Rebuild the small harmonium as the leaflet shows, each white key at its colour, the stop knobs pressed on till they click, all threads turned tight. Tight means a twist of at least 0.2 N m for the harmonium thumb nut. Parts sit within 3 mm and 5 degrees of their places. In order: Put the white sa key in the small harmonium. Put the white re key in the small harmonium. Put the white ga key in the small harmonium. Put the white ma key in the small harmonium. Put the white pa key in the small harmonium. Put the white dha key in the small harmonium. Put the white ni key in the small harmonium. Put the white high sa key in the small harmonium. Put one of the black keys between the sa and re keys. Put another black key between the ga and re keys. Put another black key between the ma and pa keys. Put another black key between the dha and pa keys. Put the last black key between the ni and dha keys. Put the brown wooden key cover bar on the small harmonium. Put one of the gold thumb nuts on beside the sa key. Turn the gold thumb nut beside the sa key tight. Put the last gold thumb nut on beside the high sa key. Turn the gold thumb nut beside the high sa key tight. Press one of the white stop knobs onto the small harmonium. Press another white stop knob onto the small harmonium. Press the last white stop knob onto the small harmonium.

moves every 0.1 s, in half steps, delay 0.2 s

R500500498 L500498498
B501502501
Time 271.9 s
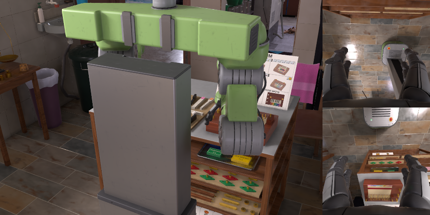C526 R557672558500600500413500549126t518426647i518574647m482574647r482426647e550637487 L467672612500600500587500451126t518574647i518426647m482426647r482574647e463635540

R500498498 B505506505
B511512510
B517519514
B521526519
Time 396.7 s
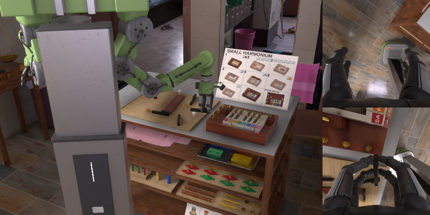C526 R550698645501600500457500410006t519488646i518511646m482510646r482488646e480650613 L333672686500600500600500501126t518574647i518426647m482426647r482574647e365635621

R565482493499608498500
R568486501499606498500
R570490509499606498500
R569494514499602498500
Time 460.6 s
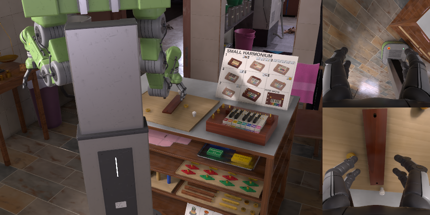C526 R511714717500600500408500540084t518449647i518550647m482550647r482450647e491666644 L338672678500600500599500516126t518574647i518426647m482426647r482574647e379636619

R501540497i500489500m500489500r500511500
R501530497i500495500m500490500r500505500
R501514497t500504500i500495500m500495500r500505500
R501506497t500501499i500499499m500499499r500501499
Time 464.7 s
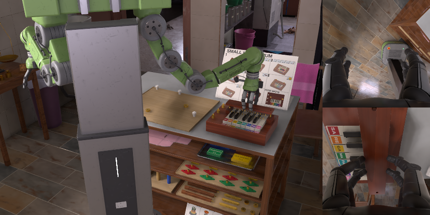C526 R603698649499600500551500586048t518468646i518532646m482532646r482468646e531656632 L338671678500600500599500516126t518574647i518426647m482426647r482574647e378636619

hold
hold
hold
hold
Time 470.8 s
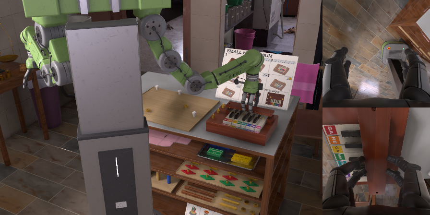C526 R603700649500600500552500585048t518468646i518531646m482531646r482468646e530657631 L338671678500600500599500516126t518574647i518426647m482426647r482574647e379636619

R496498500500504500500
hold
hold
R495498498
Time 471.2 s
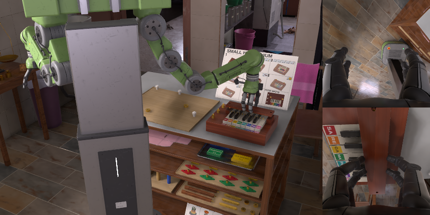C526 R603700649500600500553500585048t518468646i518531646m482532646r482468646e530657631 L338671678500600500599500516126t518574647i518426647m482426647r482574647e379636619

R494498496
R496500497500498500500
R497508499
R497516499500500500500
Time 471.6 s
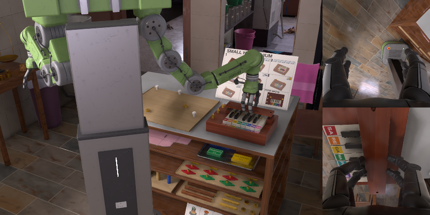C526 R603700649500600500553500585048t518468646i518531646m482532646r482468646e530657631 L338671678500600500599500516126t518574647i518426647m482426647r482574647e378636619

R497514499
R497508499
hold
hold
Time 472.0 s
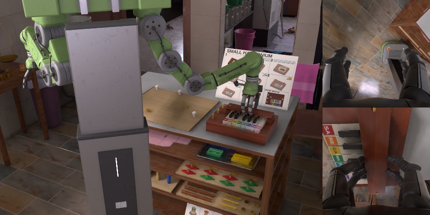C526 R603703649500600500553500585048t518468646i518531646m482532646r482468646e530657631 L338671678500600500599500516126t518574647i518426647m482426647r482574647e378636619

hold
Rt500511498i500483496m500483496r500517496
Rt500499500i500499500m500499500r500501500
Ri500501500m500501500r500499500
R497498499t500499500i500501500m500501500r500499500
Rt500499500i500501500m500501500r500499500
Rt500498500i500502500m500502500r500498500
Rt500493500i500508500m500507500r500493500
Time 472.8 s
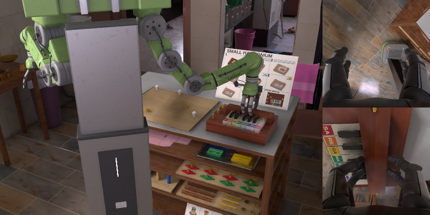C526 R603703649500600500553500585052t518465646i518534646m482534646r482466646e529657631 L338671678500600500599500516126t518574647i518426647m482426647r482574647e378636619

Rt500494500i500507500r500494500
hold
hold
R497494499
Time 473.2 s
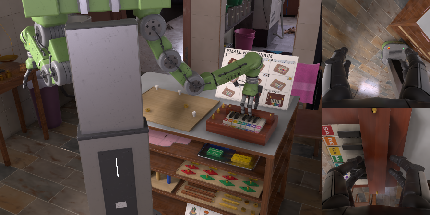C526 R603703649500600500553500585064t518460646i518540646m482540646r482460646e529657631 L338671678500600500599500516126t518574647i518426647m482426647r482574647e378636619

R497486499
R499482498
R499480498t501500501
R499484498
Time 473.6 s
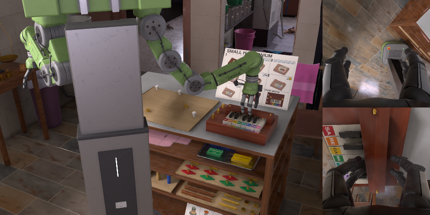C526 R603702649500600500553500585066t518459646i518541646m482541646r482459646e529657631 L338671678500600500599500516126t518574647i518426647m482426647r482574647e378636619

hold
R499496498
hold
hold
R487492502500492500500i500499500m500499500r500501500
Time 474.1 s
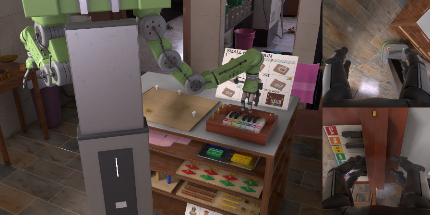C526 R603700649500600500553500585066t519459647i518541646m482541646r482459646e530656632 L338671678500600500599500516126t518574647i518426647m482426647r482574647e378636619

R472486507500482500500t500507499i500490499m500490499r500510499
R442484518500460500500t500502500i500498501m500498501r500502501
R414484530500440500500t500505499i500493500m500493500r500507500
R395488536500426500500t500501500i500501501m500501501r500499501
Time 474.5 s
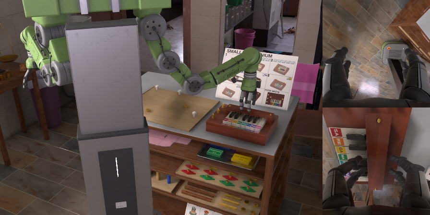C526 R599698650500600500544500590058t519462647i518537646m482536646r482464646e528657632 L338671678500600500599500516126t518574647i518426647m482426647r482574647e378636619

R386494541501418502500t500501500
R382500540499416503500
R382504540499414503500m500501500
R383510542499414503500
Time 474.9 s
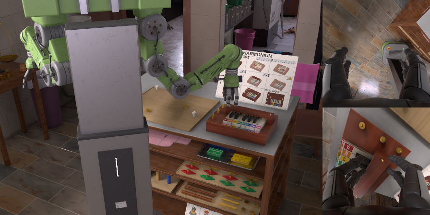C526 R577696659501600500490500600056t519464646i518536647m482536647r482464647e513661631 L338672678500600500599500516126t518574647i518426647m482426647r482574647e379636619

R383516542499414503500
R382522541501414502500
R382528541501416502500
R382530541499416503500
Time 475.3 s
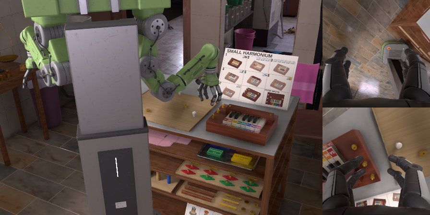C526 R552698668501600500434501575056t519464646i518536647m482536647r482464647e495663627 L338672678500600500599500516126t518574647i518426647m482426647r482574647e379636619

R385528541499414503500
R383528542502414504500
R383526542502414504500
R382526541501414502500
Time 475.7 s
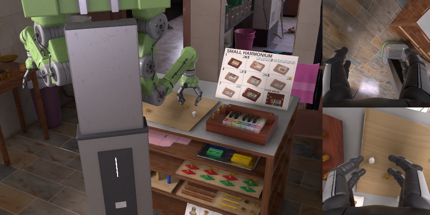C526 R528704677501600499402501522056t519464646i518536647m482536647r482464647e484664620 L338672678500600500599500516126t518574647i518426647m482426647r482574647e379636619

R382524541501416502500
R382522541502416504500
R385518541502414504500
R385516541502416504500
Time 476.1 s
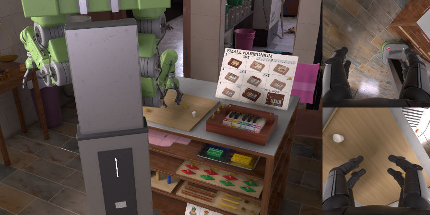C526 R506708685501600499405501468056t519464646i518536647m482536647r482464647e483665615 L338672678500600500599500516126t518574647i518426647m482426647r482574647e379636619

R388516540502418504500
R404514535501428502500
R422510528501442502500
R447506519502462504500
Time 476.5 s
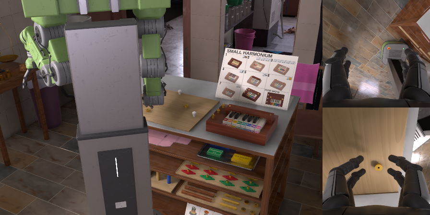C526 R479713696501600500447500415056t519464646i518536647m482536647r482464647e485666620 L338672678500600500599500516126t518574647i518426647m482426647r482574647e379636619

R470502507502480504500
R487500502501492502500
hold
hold
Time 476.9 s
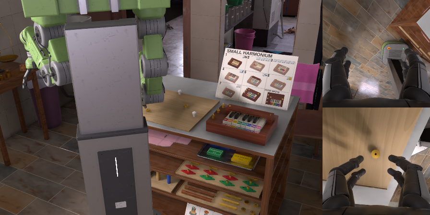C526 R469714699500600500469500405056t519464646i518536647m482536647r482464647e484666625 L338672678500600500599500516126t518574647i518426647m482426647r482574647e379636619

R502500499
hold
hold
R502500499
R504500498
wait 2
